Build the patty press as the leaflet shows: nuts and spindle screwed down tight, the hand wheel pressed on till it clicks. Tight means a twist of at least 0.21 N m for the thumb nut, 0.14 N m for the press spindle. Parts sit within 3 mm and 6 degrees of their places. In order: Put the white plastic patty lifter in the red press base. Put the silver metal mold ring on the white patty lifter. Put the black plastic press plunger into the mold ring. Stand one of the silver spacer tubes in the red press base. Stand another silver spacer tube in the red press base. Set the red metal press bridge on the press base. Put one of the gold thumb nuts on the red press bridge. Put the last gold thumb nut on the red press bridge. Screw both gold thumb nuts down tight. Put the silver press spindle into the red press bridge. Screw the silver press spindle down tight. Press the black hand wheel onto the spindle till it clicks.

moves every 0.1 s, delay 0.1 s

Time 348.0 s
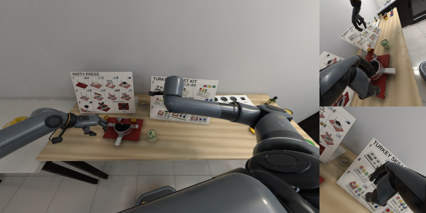C548 R511613359500600500504500600034t517522623i526572624m506572624r487541566e596579306 L419630320500600500419500441034t517478624i526428625m506428624r487460566e374558226

L455497514500478500500t500513500i501487500m500487500
L447498517500474500500t500517500i502484500m500484500
L445498518500472499500t500517500i501484500m500484500
L445499518500472500500
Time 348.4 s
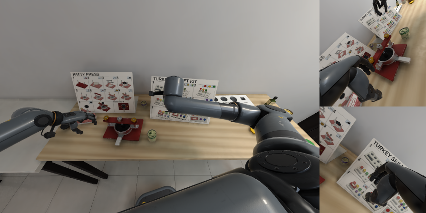C548 R511613359500600500504500600034t517522623i526572624m506572624r487541566e597579306 L398629327500600500445500416064t517493624i527413625m506413625r487460566e374555224

L444501518500472500500
L444503519500472500500
L445505519500472500500
L445508518500472500500
